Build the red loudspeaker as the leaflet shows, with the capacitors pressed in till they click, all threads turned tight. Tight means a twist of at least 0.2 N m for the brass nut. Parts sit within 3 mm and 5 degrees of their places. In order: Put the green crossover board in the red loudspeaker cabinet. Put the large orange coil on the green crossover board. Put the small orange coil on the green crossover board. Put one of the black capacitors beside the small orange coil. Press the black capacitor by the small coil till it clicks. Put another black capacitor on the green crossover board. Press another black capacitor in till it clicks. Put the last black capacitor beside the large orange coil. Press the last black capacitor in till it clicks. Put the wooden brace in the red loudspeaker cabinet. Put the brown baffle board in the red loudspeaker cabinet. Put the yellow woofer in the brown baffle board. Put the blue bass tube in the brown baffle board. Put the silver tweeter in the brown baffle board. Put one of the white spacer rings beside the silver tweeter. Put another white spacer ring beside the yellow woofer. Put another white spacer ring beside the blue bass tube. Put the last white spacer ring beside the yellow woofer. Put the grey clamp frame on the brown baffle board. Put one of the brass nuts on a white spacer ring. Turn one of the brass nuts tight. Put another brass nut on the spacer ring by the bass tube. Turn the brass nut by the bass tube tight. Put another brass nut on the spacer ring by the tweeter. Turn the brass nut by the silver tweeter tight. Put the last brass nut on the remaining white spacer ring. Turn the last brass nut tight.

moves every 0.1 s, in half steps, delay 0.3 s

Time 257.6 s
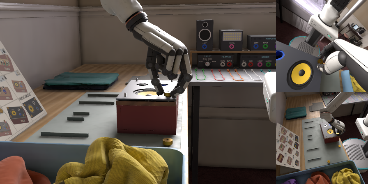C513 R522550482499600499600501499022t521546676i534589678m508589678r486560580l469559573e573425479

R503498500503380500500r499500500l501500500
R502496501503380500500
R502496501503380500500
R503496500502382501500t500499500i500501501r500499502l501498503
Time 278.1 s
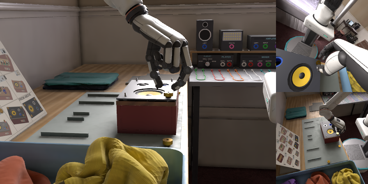C513 R522545483500600500591500458030t521541676i534592678m509592678r486557594l469555585e576424483

R501498488500492500500
R498498469500476500500
R496498448502460501500
R497498430502450501500
R498506426499446502500
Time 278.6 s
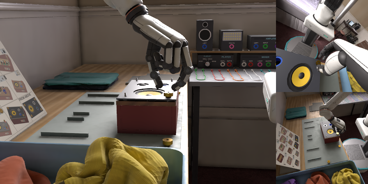C513 R522545481500600500593500462030t521541676i534592678m509592678r486557594l470555585e575424480

R497522430499448502500
R496544445500458500500
R498566459500468500500
R499572474499480502500
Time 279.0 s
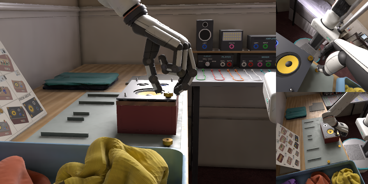C513 R520546466499600500600501500030t521541676i534592678m509592678r486557594l470555585e574425470

R501562488497490500500
R503540500
R503514502
hold
